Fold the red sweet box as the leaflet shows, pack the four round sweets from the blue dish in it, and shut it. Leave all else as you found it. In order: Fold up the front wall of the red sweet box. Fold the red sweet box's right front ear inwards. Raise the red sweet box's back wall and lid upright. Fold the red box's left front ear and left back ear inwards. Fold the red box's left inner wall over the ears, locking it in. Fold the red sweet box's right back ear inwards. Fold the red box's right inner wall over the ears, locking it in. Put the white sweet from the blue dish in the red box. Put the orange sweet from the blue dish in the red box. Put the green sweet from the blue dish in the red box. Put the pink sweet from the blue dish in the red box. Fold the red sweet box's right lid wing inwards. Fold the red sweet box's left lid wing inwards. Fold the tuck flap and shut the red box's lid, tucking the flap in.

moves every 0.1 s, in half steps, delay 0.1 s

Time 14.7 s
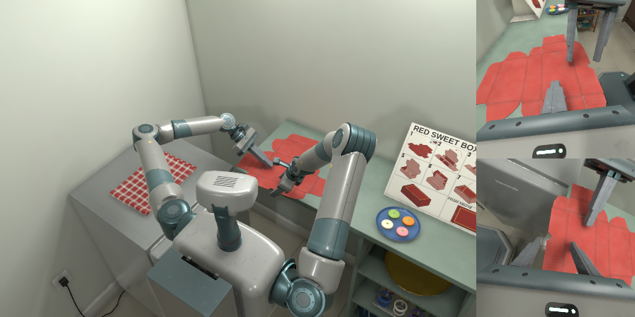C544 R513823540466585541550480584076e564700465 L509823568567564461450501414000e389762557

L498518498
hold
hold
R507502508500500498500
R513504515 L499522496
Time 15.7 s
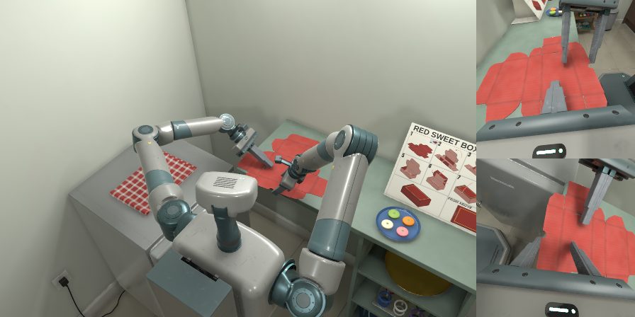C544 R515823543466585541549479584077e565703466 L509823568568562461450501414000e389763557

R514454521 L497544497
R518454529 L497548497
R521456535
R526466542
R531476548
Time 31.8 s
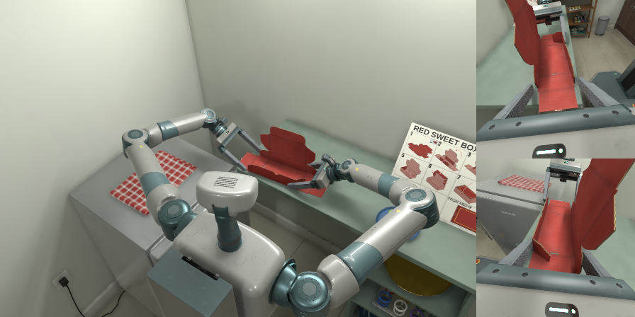C544 R533823551428554544552500585103e613755449 L490821577569558456447500415109e379765553

L510498492
L512498490500500500490
L515498487500500500490
L518498485500500500490
L520498484500500500490
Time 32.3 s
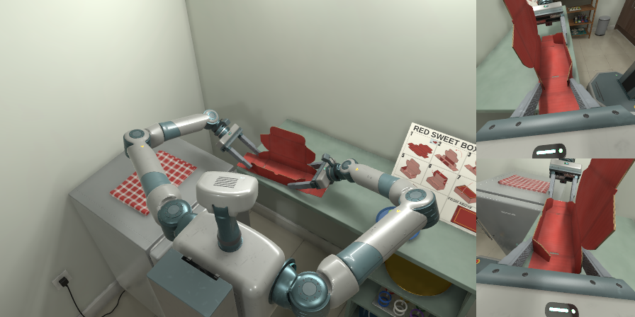C544 R533823551428554544552500585103e613755449 L493821576569558456447500415074e380765553

L524498485500500500466
L527498481
L531498480
L534498477
L538498474e524494513
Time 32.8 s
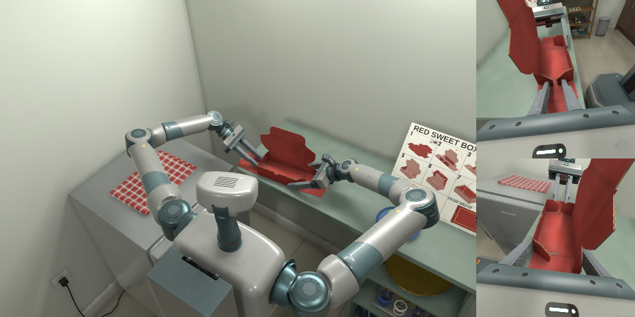C544 R533823551428554544552500585103e613755449 L497821573569558456447500415032e382765554

L543498472
L543498471
L536498477
L524500483
hold
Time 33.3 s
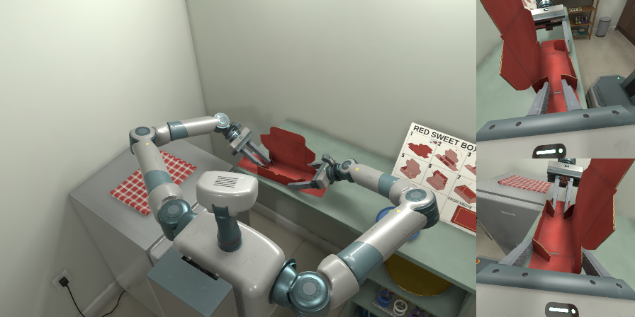C544 R533823551428554544552500585103e613755449 L505821568569558456447499415032e386764556

L506498493500500500533
hold
hold
hold
hold
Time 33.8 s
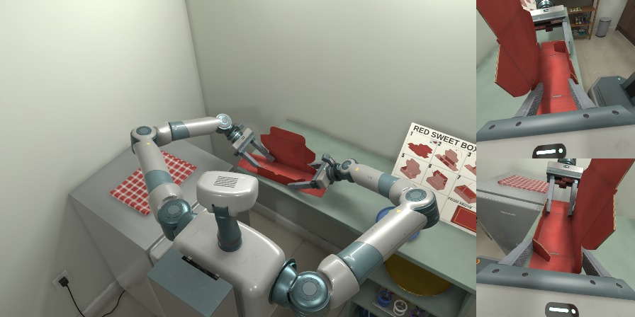C544 R533823551428554544552500585103e613755449 L506821567569557456447499415065e387764556

hold
L498476498500498498490
L498450500500498498490
L498422500500500500490
L493408503502502498481
L479424510511510494500e489472494
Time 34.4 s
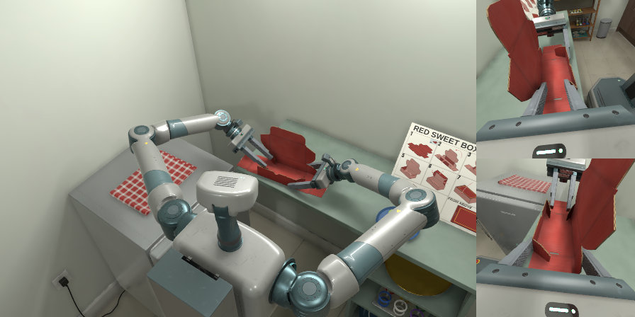C544 R533823551428554544552500585103e613755449 L506814567570557457447500415035e385762556

L461448520523518489500
L449472530532524484500
L441482534536528483500
L437494537537530481500
L432500538537530481503
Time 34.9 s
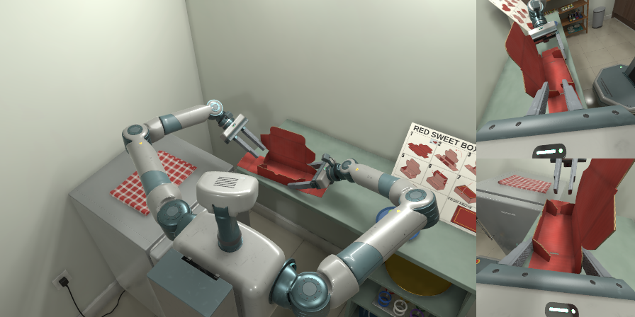C544 R533823551428554544552500585103e613755449 L498805573569559458438518424035e381759553

L429508542537530481500
L427510543539530482500
L429512542539530482500
L432512540539528482504e484504490
L439512534539528482500
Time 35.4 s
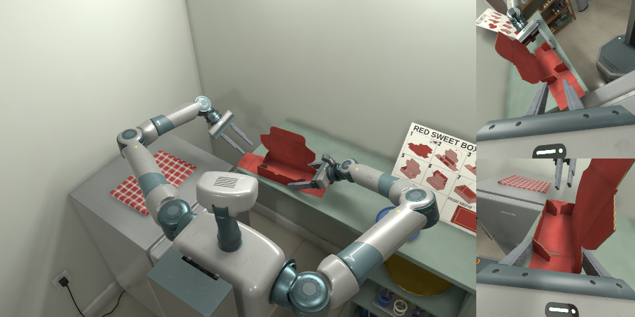C544 R533823551428554544552500585103e613755449 L484807581568560459428544446043e376762551

L449514528536530483500
L456514525538530484500
L460514524536530483503
L462512523539528482500
R500502498 L465512519539530482500
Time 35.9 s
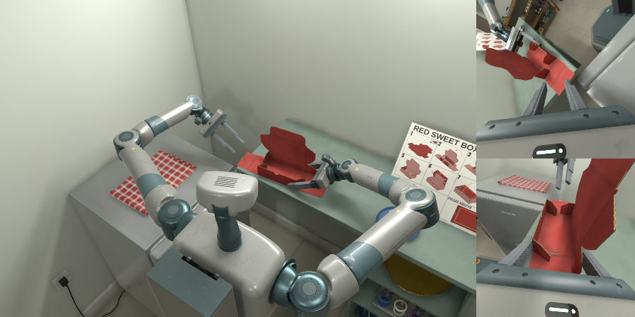C544 R533823551428554544552500585103e613755449 L474810587568562461427563474045e373763549

R500488498 L477510513539530482500
R500472498 L486510507539530482500
R500444498 L495510503537528481500
R500422498 L498508500537528481500
R501410496 L498506500537528481500
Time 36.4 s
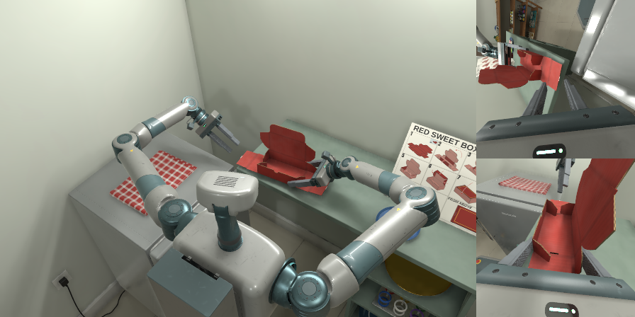C544 R532818551428554544552500585103e613752449 L471813590568563463434575506045e371765548

R500412498 L500506500539530482500
R500432498 L500508502539530482500
R500456498 L500508500536528483500
R500478498 L500506500525520487500
hold
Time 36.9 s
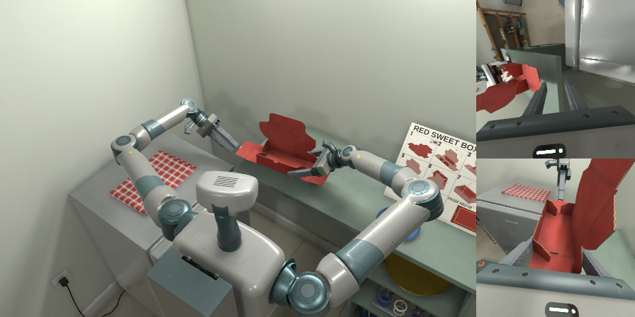C544 R533805551428554544552500585103e613742447 L470815591569564466447577537045e370767547

L500498498507504497500
hold
hold
hold
hold
hold
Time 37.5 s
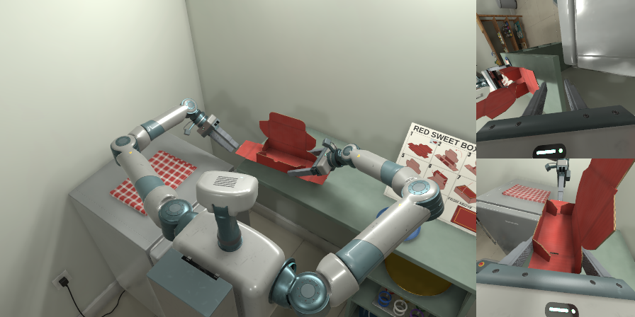C544 R533804551428554544552500585103e613742446 L470815591569564466450576542045e370767547

R499496494
R500496492
hold
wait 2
L512498490
L524498483e510494508
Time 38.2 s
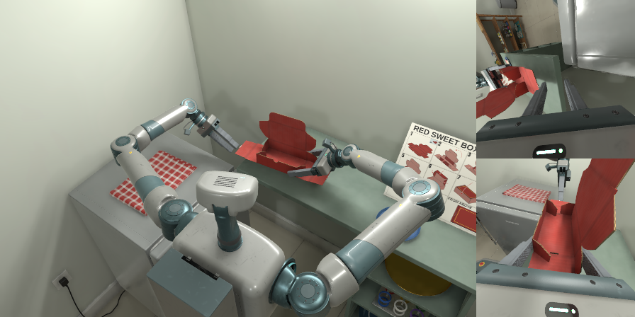C544 R533804551428554544552500585103e613742446 L470815591569564466450576542045e370767547

L534494477
R501502496 L537488473
R501530496e498518510 L536484475
R498562498 L537482473
R498584498 L538486474
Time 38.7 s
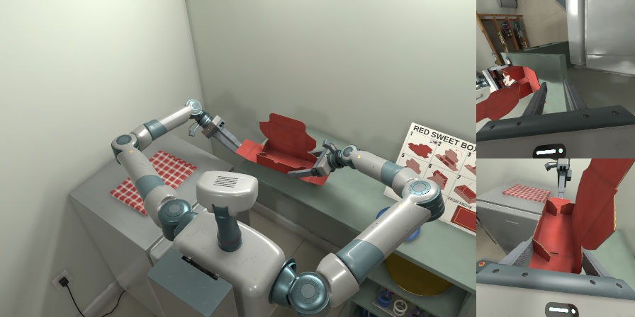C544 R533806550428554544552500585103e613742446 L476814587569564466450576542045e371766547

R500588498 L545490471
R501576496 L553490464
R501560496 L562486458
R500536498 L567480453
R500518498499502496500 L572480452
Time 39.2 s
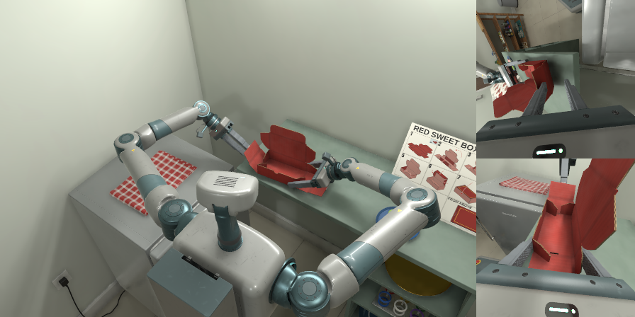C544 R533821550428553544552500585103e614753448 L486812581569564466450576542045e373765549

L565484455
R501502496500500498500 L558494461e531494519
R500502498500500500500 L550502466
L546508469500500502496
L537514473508498512500
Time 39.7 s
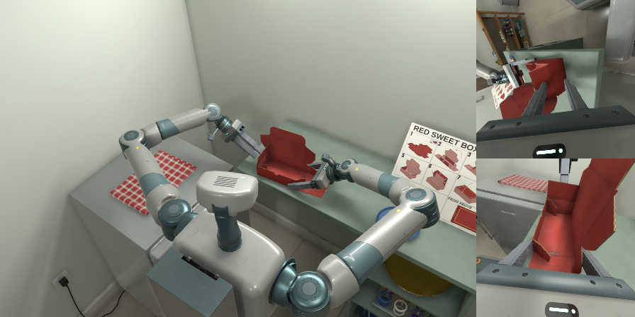C544 R533823551428554544552500585103e613754449 L498810574569564467450576542045e378765552

R498502498500500500510 L525522479515498526493
R500502498500500500503 L514526485523496536500
R497502495 L506530489528494543494
L502532492529494545500
L501530496529494547497
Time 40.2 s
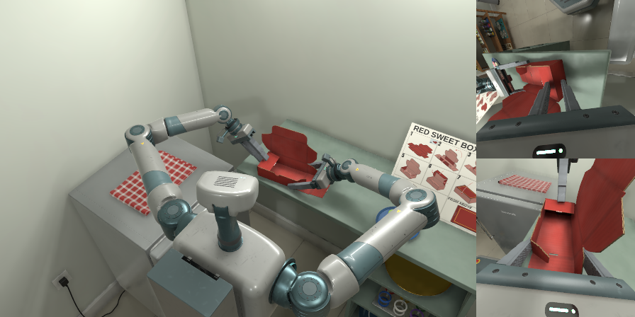C544 R533823551428554544552500585107e614755449 L502815570557579476436560548029e384761555

L500528498529494547500e574452526
L500526498531494548500e583446524
L498520500531492548500
L496514499531492548496
L493504503529492545500
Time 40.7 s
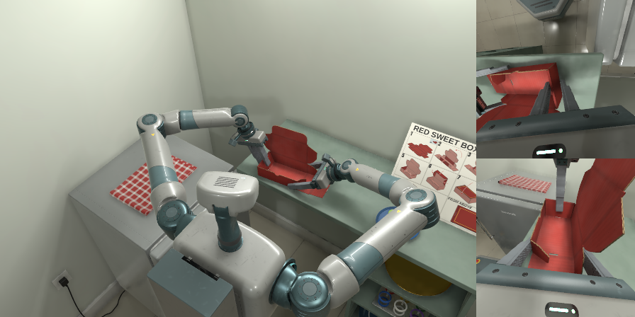C544 R533823551428554544552500585107e614755449 L502820570530595495420528554023e397751559

L493500503528494543500
L491500502519496533500
L493500503
hold
L494502501503500503477
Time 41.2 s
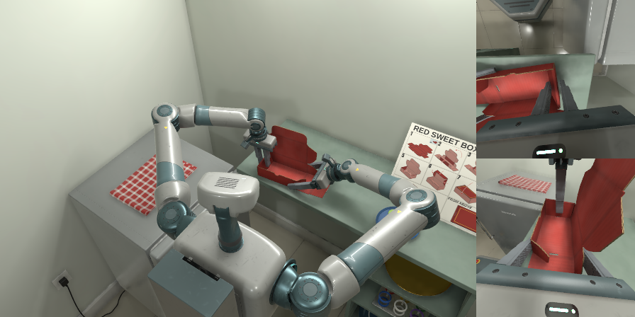C544 R533823551428554544552500585107e613755449 L502820570507599510415501553022e412743561

hold
hold
hold
L503504497
L500514498498500500500
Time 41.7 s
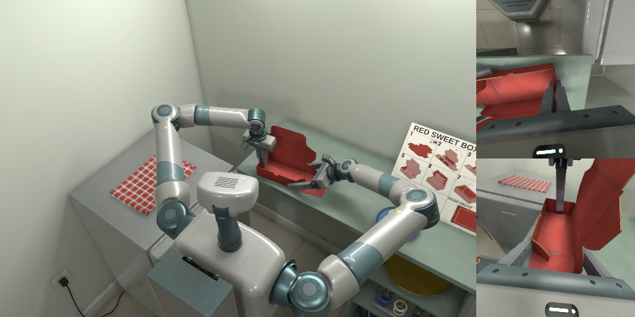C544 R533823551428554544552500585106e614755449 L501820571506599511415500552005e412743561

L498528498
L498536500
L498544500
hold
hold
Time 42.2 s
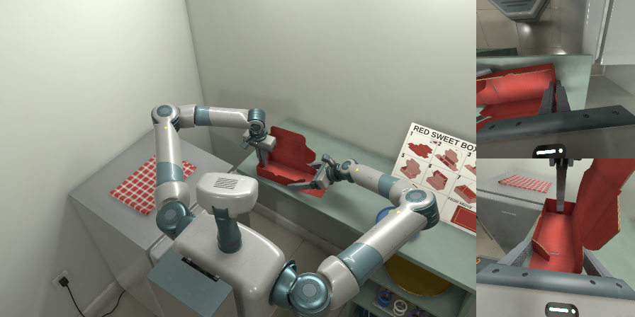C544 R532823550428554544552500585106e613755449 L501820571506599511415500553006e412744561

hold
L498540498
hold
hold
hold
hold
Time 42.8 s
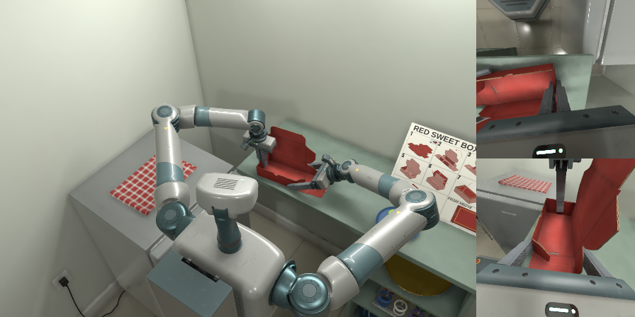C544 R532823550428554544552500585106e613755449 L501821571507599512415500553006e412744561

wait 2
R500500500500500498512 L498532498
R502498500500502498500 L498518498
R504496501 L498502498
R509492498 L498498498
R519490490500502500500
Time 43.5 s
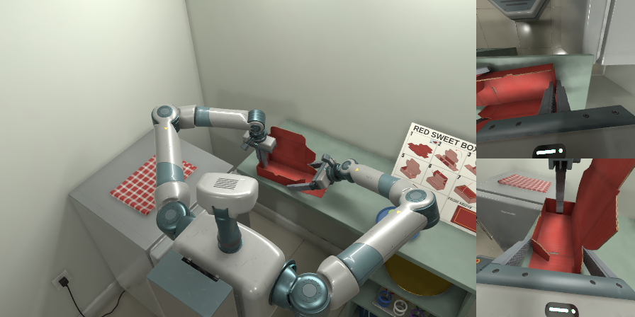C544 R533823550429554544552500585118e613754449 L501821571507599511415500553005e412744561

R545488473
R567490455e534496448
R577494449499500496500e535490442
R570498452497500493500e527484453
R546500467
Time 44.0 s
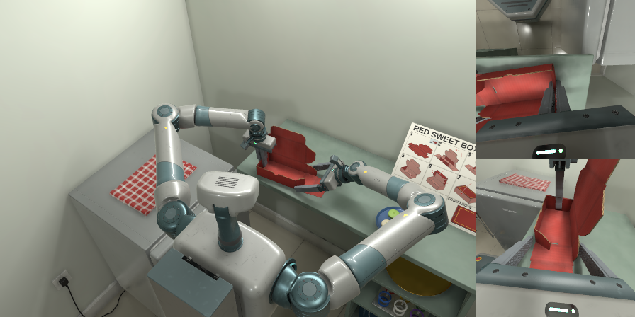C544 R541821546429555545553500585118e618753441 L501821571506599510415500552005e412744561

R524500483497500497486
R508500493
R500500500498500500471
R493500503
R489500504500500498476
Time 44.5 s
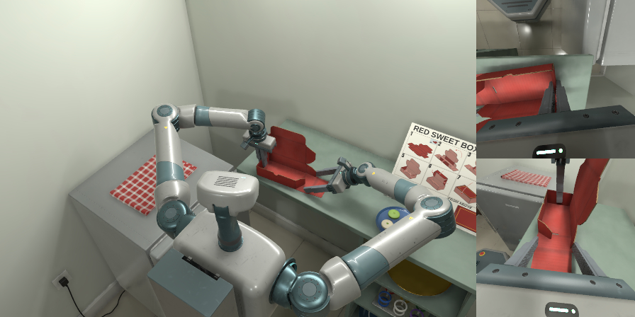C544 R547821542430557544553500585084e620751438 L501821571507599510415500553005e412744561

R485498505
R482498506500500500482
R479498510
R477500513500500500490
R474500515
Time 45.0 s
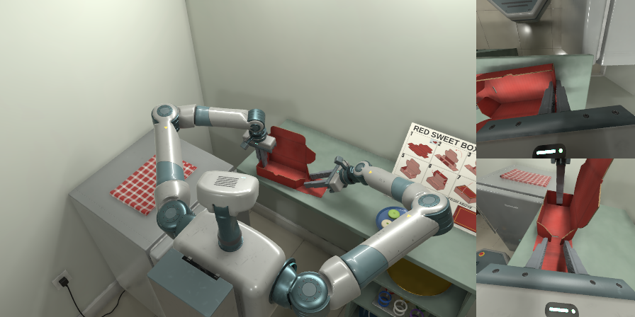C544 R545821543431557544553500585042e619750440 L501821571507599510415500553005e412744561

R470498516
R466498517
R461498520
R458498524
R458498524
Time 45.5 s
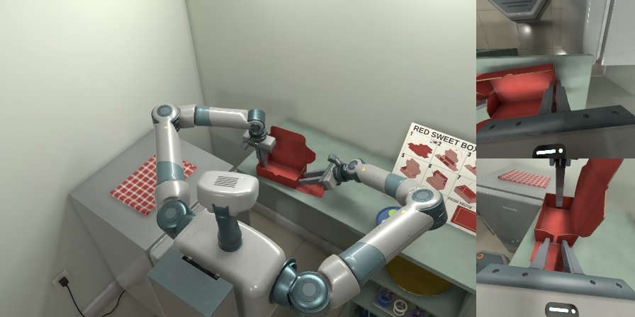C544 R539821547431558544553500585032e616750445 L501821571507599510415500553005e412744561

R465498519
R477498511
R489498506
R496498501500500500533
hold
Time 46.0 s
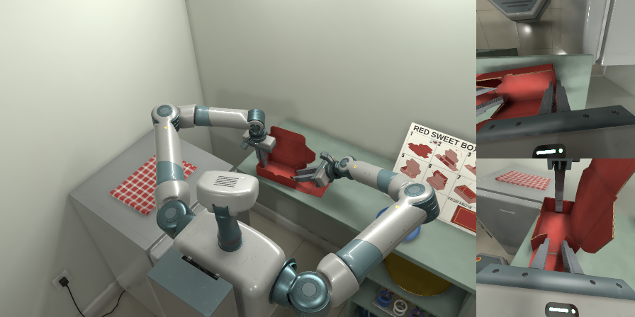C544 R533821551431558544553500585032e612749450 L501821571507599510415500553005e412744561

R498498500
hold
R500498498
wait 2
R501476496502500500490
R501450494502500500490
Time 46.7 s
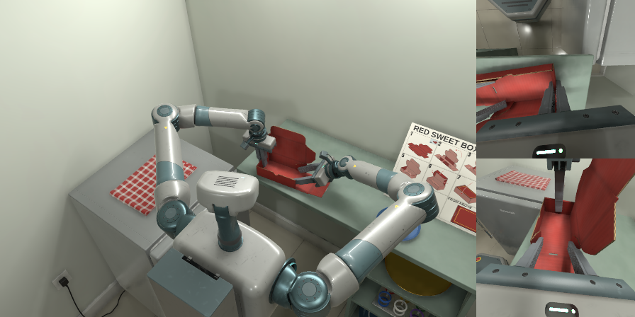C544 R533821551431558543553500585065e612749450 L501821571507599510415500552005e412744561

R501420494502500500473e499450487
R508406492e498438483
R534408485
R567420482
R595442506
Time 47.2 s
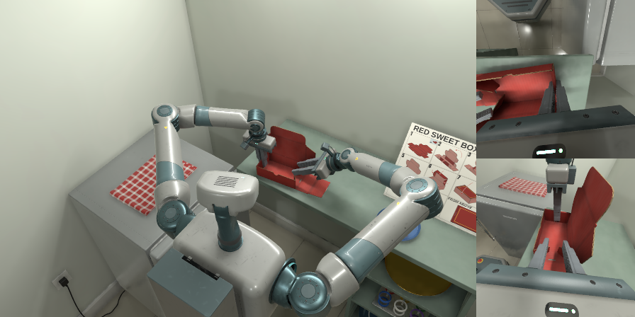C544 R534808550431557544553499585036e612740447 L501821571507599510415500553005e412744561

R606464531500498500500
R599486526507492495500
R584502500515486489500
R562508470524480483500e526522467
R541510452529476478503e527514459
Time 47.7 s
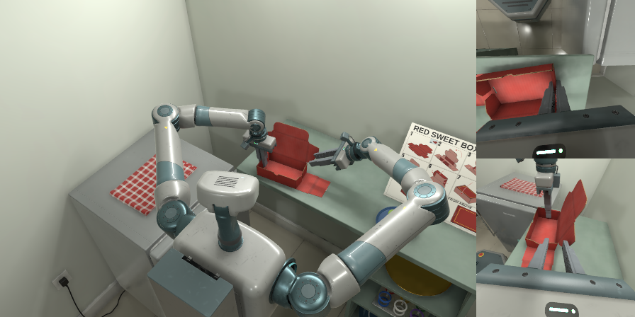C544 R552801553430558543550496586036e616742442 L501821571507599510415500552005e412744561

R524510446532472476500
R516512444534470475500
R514512446534470475500
R516512446534470475500
R518512447534470475500
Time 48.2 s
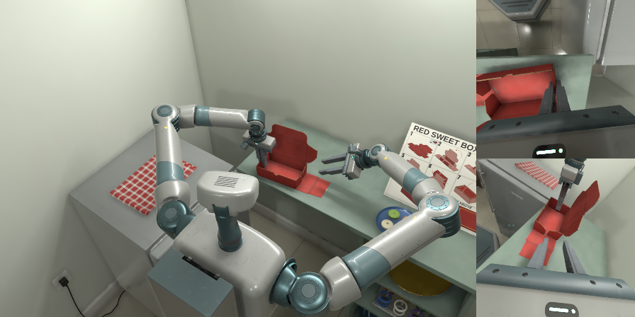C544 R558804543432559543532471590039e621745433 L501821571507599510415500553005e411744561

R517510449534470475504
R522510456535470473500
R527508461535470473500
R530506466535468473500e515520467
R530506468532468474503e513518470
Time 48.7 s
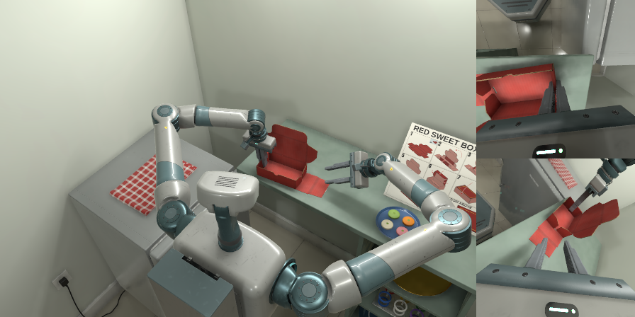C544 R562806534434561544506447584043e626748423 L501821571507599510415500552005e412744561

R529506470532470474500
R526508473532470474500 L500496498
R521508480534470475500 L500482498
R513508488534470475500 L500462498
R508508493534470475500 L498432498e499468494
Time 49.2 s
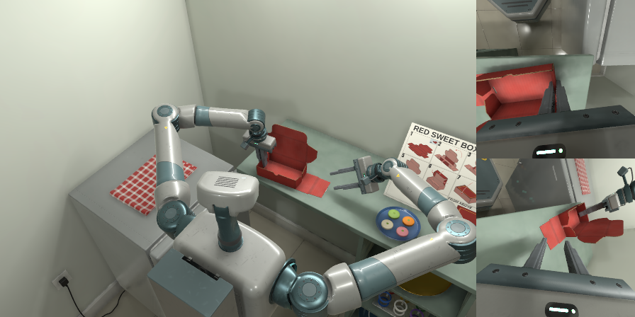C544 R568808529436563544479431569046e629752417 L501821571506599510415500553005e412744561

R503510497534470475500 L498408498e502456490
R503508497534470475500 L498396498e503450488
R502508498534470475500 L498398498
R504508499535470473500 L498420498
R502508498532470474500 L498448498
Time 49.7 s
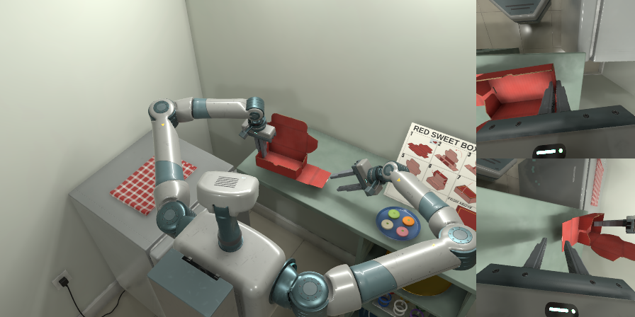C544 R569810528437563546455423545046e630756415 L501805571507599510415500553005e411736560

R500506498525478481500
Re500506502
hold
hold
hold
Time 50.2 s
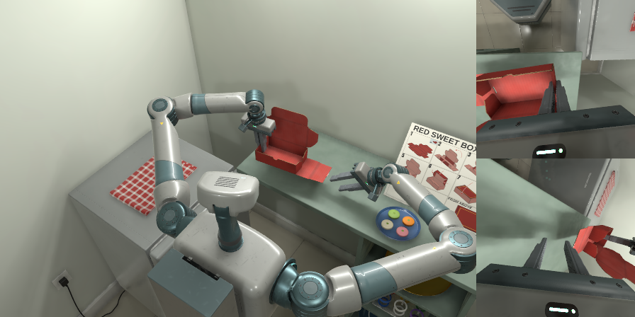C544 R570811529439564547441424526046e630759414 L501799571506599510415500553005e411734559

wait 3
R498498500 L498498500
hold
hold
R487498505
R475498513
R465494519
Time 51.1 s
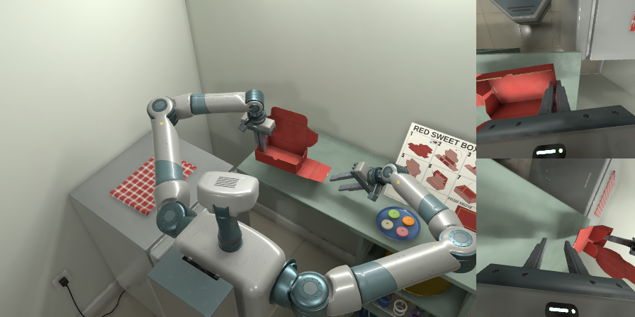C544 R569811529439564547441424526046e630758414 L501799571506599510415500552005e411734559

R462492523 L498506498
R463498521 L498544498
R463508519 L498588498
R458510522 L498610498e507546514
R456506525 L498606500e505548513
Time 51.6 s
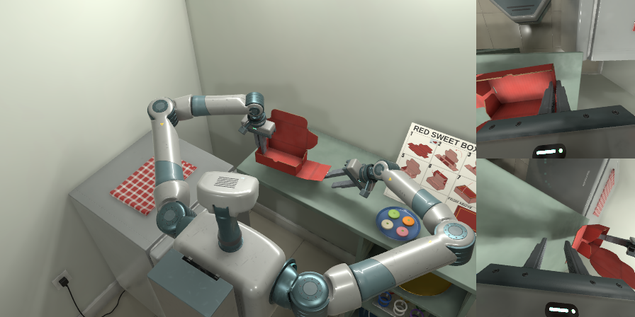C544 R563811533439564547441424526046e628757420 L501804571506599510415500552005e411736560

R446496531 L498582498e508534510
R439488534 L498560498
R430484540 L498536498
R428482542e467474567 L500518498
R432486538
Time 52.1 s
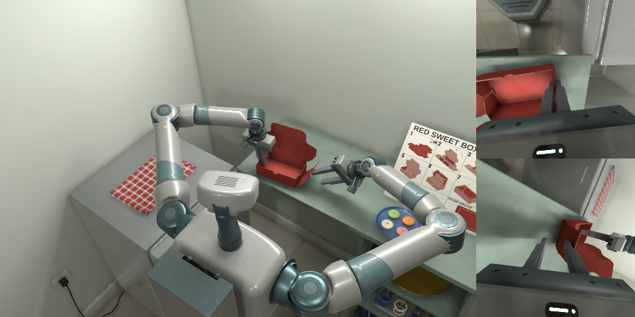C544 R552811539439564547441424526046e625755429 L500821571507599510415501552005e411743561

R442494532
R449502528
R453506527498500498496
R461514520492502488500
R473522511485504474493
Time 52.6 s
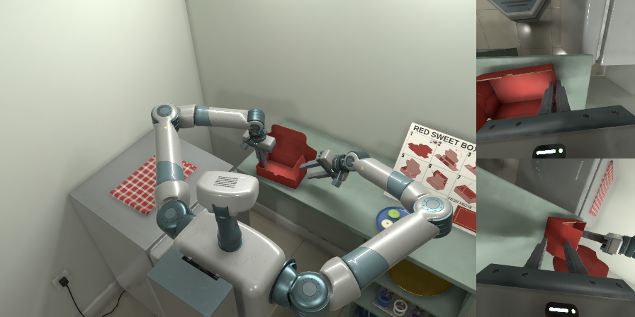C544 R541810546439564547440424526042e619752440 L500821571507599511415500553005e411744561

R483526504477506462500
R490530500474506458494
R495530497471506455500e409396572
R499532496471506453497
R500528498471508453500
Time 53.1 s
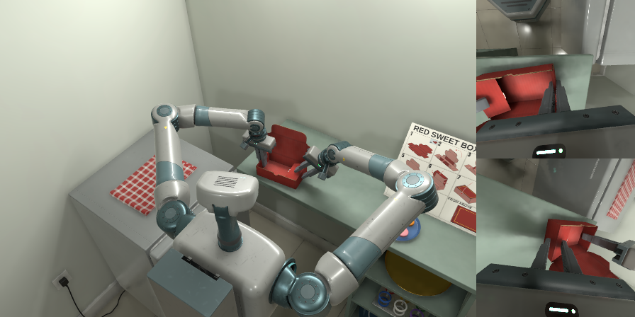C544 R537815548456581539427442537029e607735452 L501821571507599511415500553005e411744561

R500526498472508451500
R503520497471508453500
R505512495473506453496
R508506493473506453500
R508500493475506456500
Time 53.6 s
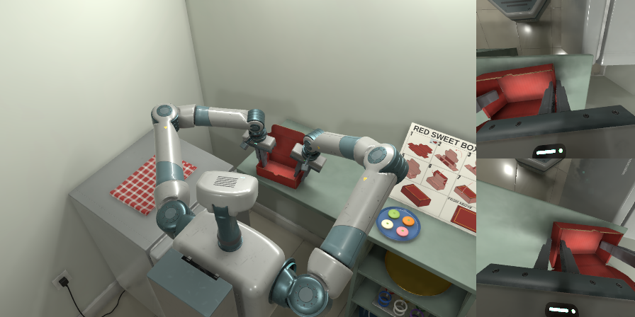C544 R537820548485596522416476549022e586721465 L501821571507599511415500553005e412744561

R503496495481504467500e411482544
hold
R503498495496502491500
R503498497498500498478
R503498497500500498500
